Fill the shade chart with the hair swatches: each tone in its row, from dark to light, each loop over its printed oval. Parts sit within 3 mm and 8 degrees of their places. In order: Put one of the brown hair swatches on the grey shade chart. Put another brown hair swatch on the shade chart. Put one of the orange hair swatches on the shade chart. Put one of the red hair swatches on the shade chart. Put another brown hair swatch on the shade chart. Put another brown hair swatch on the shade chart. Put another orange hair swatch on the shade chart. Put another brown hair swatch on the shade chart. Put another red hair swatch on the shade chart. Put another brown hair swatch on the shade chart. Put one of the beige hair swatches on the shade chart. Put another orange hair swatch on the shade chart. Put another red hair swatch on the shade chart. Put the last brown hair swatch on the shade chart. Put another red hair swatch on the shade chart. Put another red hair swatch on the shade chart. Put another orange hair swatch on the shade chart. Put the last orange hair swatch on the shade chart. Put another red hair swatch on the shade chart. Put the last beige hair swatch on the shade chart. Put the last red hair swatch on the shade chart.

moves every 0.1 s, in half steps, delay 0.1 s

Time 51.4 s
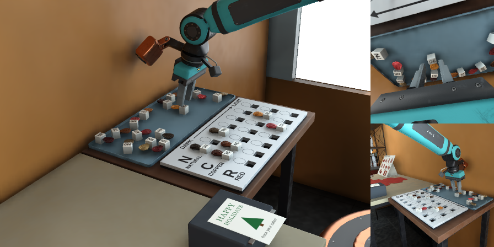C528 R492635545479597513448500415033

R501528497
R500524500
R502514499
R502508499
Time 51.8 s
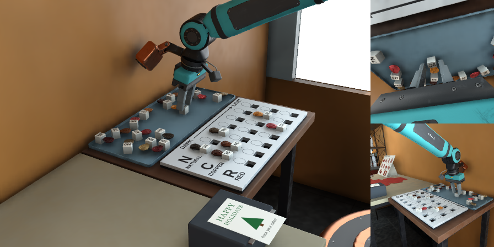C528 R492639545479597512448500414033

R502502499
R502500499500500500481
R502498499
hold
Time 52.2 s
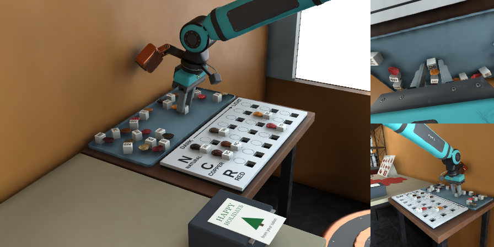C528 R492640545479597512448500414022

hold
hold
R502498499500500500490
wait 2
R502478499
R503460498
R519444497
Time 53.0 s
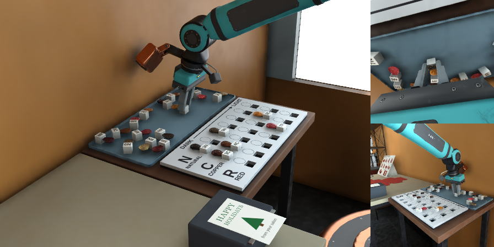C528 R492638545480597512448500414021

R539440494
R573448491
R601458488
R628474485500502500500
